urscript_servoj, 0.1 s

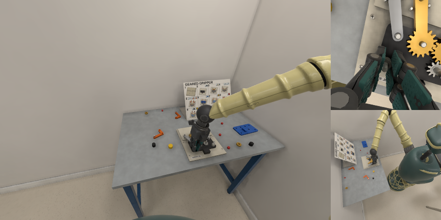R joints 140 34 32 130 115 46 49, 552 -153 43, -2 7 -100, 26 -96 -7, 13. Torso joints 560. Base. Camera 138 3 577, 82 3 -57, 4 -100 0
servoj([2.4444, 0.5980, 0.5570, 2.2724, 2.0081, 0.8036, 0.8594])
rq_move(225)
set_torso([0.560])
set_base([0.000, 0.000, 0.0000])

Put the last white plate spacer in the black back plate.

servoj([2.4398, 0.5942, 0.5516, 2.2748, 1.9968, 0.7938, 0.8674])
rq_move(254)
set_base([0.000, 0.000, -0.0003])
